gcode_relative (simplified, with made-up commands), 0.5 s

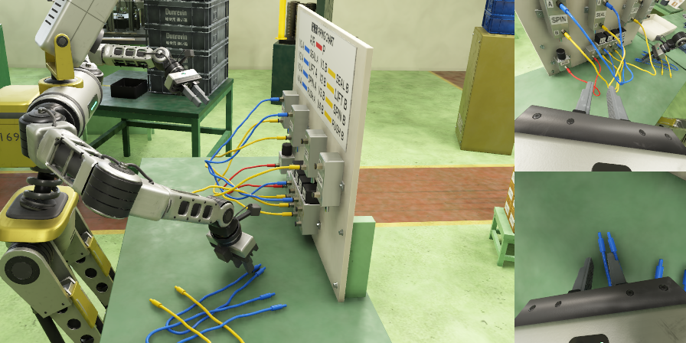R 480 -219 30, 33 34 -88, 72 -70 0, 26. L 380 339 281, 61 -60 -52, -71 -71 0, 25. Base. Camera 383 -1331 758, 10 91 -39, 99 -9 3

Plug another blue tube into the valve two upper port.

T1 G91 G1 X0.9 Y2.0 Z-12.4 A0.0 B0.0 C0.0 S0.4
